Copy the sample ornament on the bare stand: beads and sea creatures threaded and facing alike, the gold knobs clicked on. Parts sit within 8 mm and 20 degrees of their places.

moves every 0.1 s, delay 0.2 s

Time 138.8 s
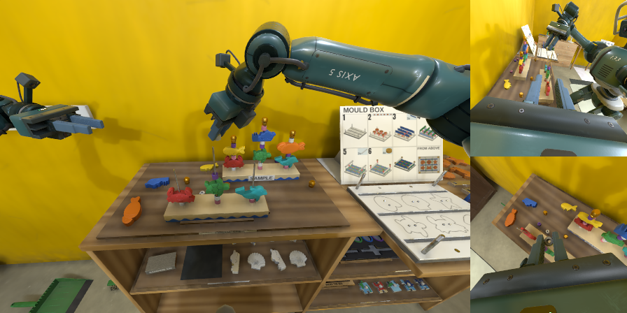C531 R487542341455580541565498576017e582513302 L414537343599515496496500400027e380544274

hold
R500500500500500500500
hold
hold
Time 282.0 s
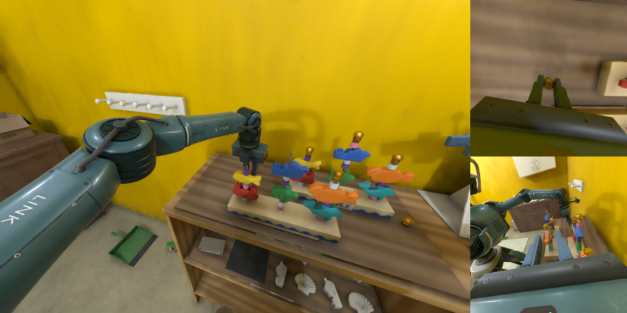C531 R604536316403515519519500598027e635550238 L515589368511598518587500451021e456530305

L496452480
L496454479
L495457475
L493466467500504501500
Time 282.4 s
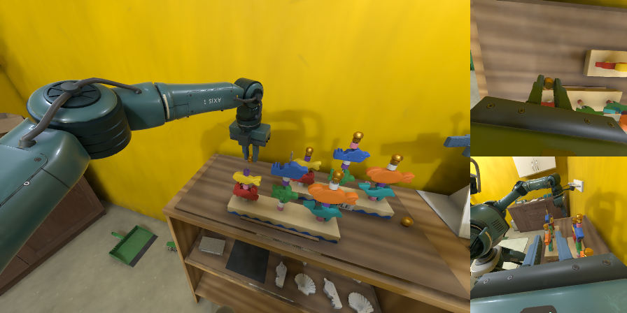C531 R604536316403515519519500598027e635550238 L513569360511598518587500451021e450517301

L491478460500507501500
L492493460499510500500
L493503465499511500500
L495508474499508500500
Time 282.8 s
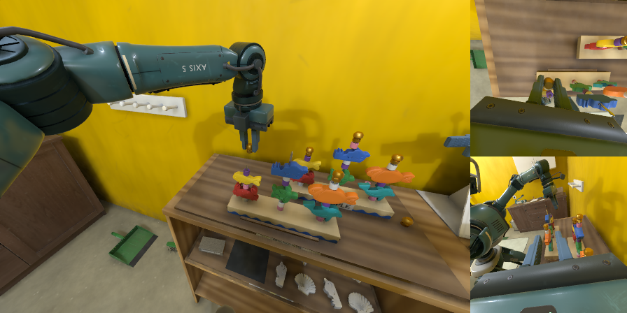C531 R604536316403515519519500598027e635550238 L510555347511598518585500447021e441507297

L496507483500505500500
L498504491
hold
hold
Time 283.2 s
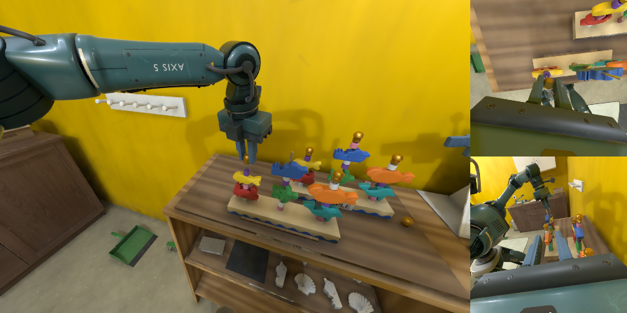C531 R604536316403515519519500598027e635550238 L508556336513598516578500438021e432505295

hold
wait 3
L501501501
L501502504
L501502505
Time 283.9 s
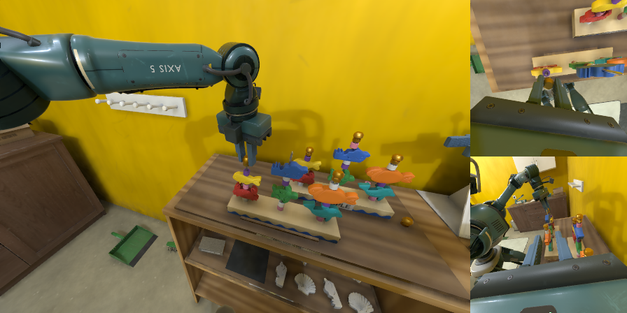C531 R604536316403515519519500598027e635550238 L508557335513598516578500437021e432505295

L501502505
L501503505
L500504505
L500505504
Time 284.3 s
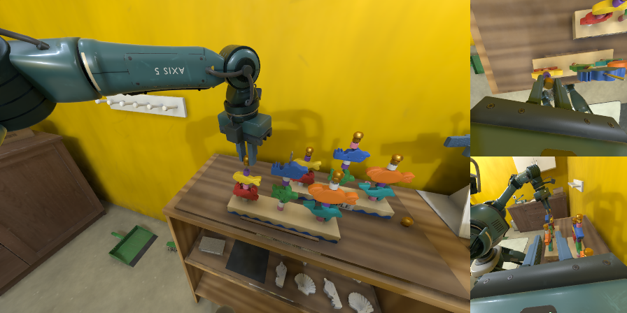C531 R604536316403515519519500598027e635550238 L509557337513598516578500437021e433506296

L500505502e503499500
L500505501
L501504500
hold
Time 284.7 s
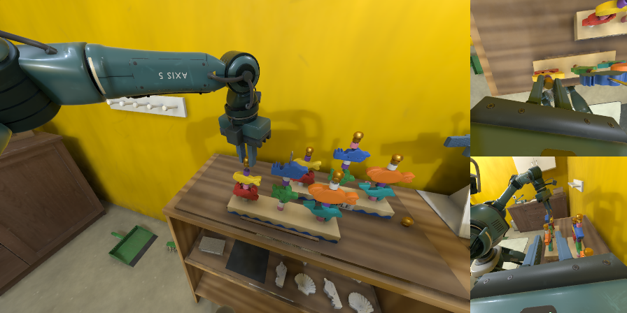C531 R604536316403515519519500598027e635549238 L509559338513598516578500437021e433506296

L500502500
L500501500
L500500500500500500500
L500500500
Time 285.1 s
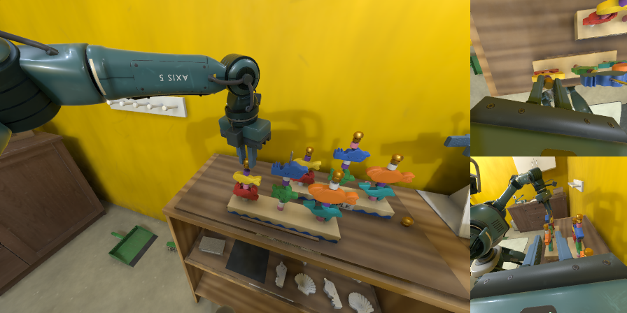C531 R604536316403515519519500598027e635550238 L509560338513598516578500437021e433506296

L500503500
L500505500
L500507501
L500509501
L500512501
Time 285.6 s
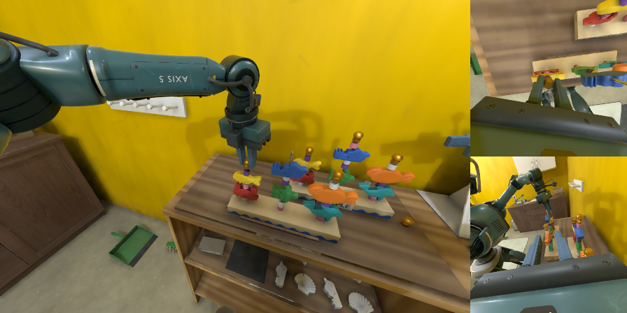C531 R604536316403515519519500598027e635550238 L509561338513598516578500437021e433507296

L500514500
hold
hold
hold
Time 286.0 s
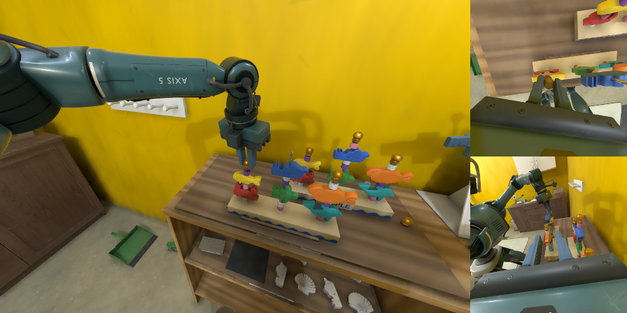C531 R604536316403515519519500598027e635550239 L509561338514598517578500437021e433507297

L501510501
L501507501
L501504501
L500501501
L500500501
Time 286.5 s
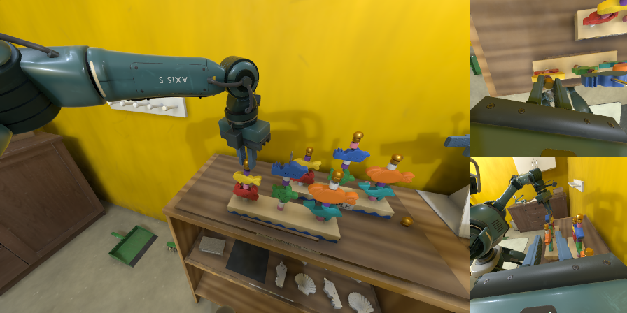C531 R604536316403515519519500598027e635550238 L509561338514598517578500437021e433507297

hold
hold
hold
hold
L501499500
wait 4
L500499501500500501514
hold
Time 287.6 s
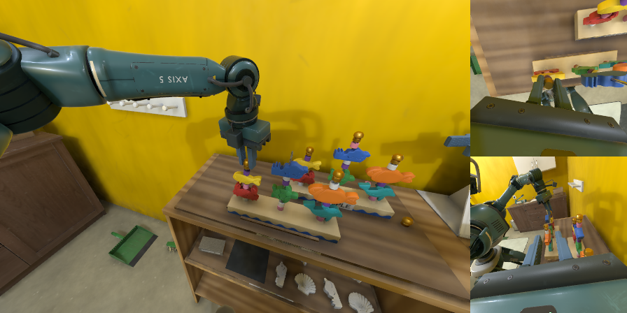C531 R604536316403515519519500598027e635550238 L509561338513598516578500437021e433507296

L500499500
hold
hold
hold
R502501508499501498505 L499492498500500499500
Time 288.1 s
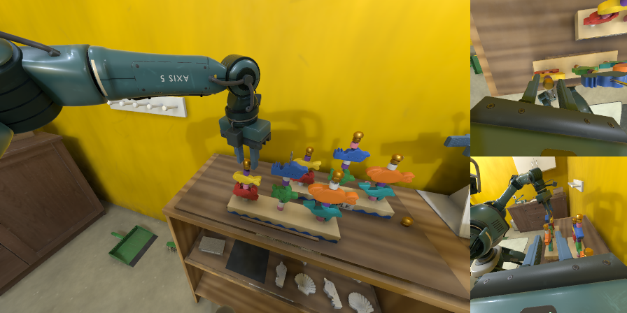C531 R604536316403515519519500598027e635550238 L509561338513598516578500437035e434507296

R505501517498502496500 L498483497
R507504527496504493500 L498474497500502497500
R510508534494507490500 L497470497501505493500
R512515542491511486500 L488472500503511486500
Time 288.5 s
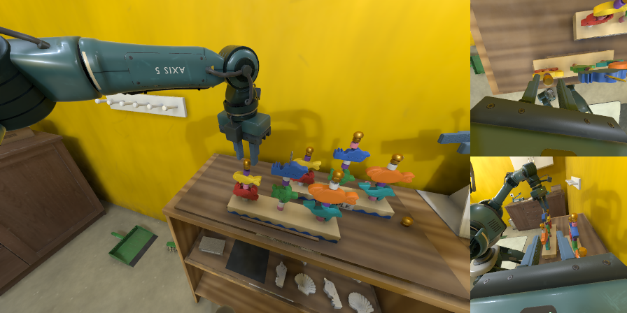C531 R606536321404519521521501598032e635547241 L508556337514598516578500437035e433505295

R514521546489515482500e494476526 L477479502504516479500
R515529547488518480500 L468487504506519475500
R516534544488519479500 L465491503508519474500
R516541539489520479500 L465493503509518473500
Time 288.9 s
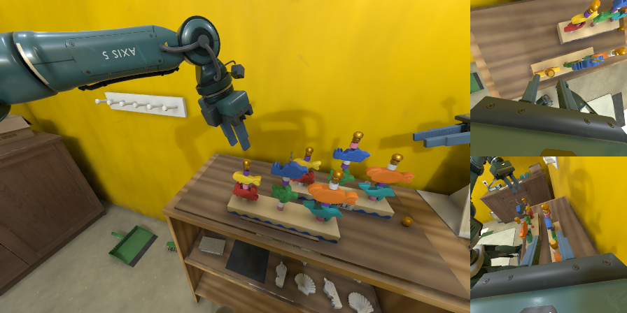C531 R611544338415543531538508592032e633538251 L502546338538591516564486424035e419508293

R515544535490520480500 L466493503511518473500
R514546531492519482500 L465492503513517473500
R512546527493517485500 L464491503514516473500
R509543520496512489500e498506509 L462491504514514473500
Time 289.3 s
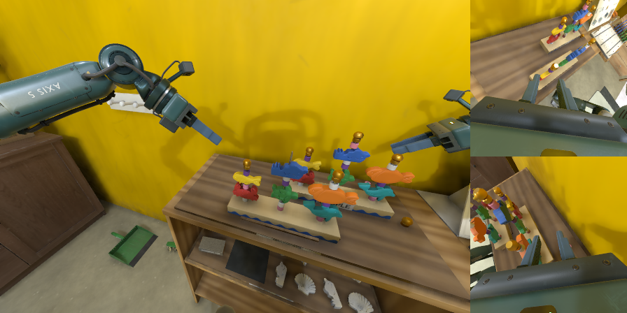C531 R617561354442569542563506577032e631533259 L487543339574566513534480408035e394526286

R506539514498508493500 L461491504514512474500
R504536508499504497500 L462492503513509478500
R502532504 L466493503511506482500
R501526502 L474495502508504488500e494513490
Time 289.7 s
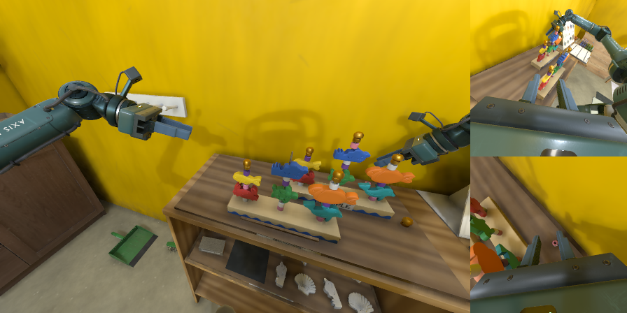C531 R620576361458578546575501567032e629535263 L473539340593536508513489401035e382545277

R501519501 L482497501505503493500e496506493
R500510500 L491498500
R500503500
L501500500500500500500
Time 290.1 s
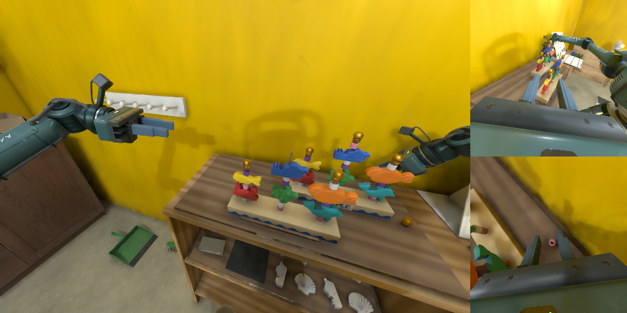C531 R621588363459579546575501566032e629537264 L460537341599516505505500400035e379552272

L501500500
hold
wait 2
R500508500
R501516501
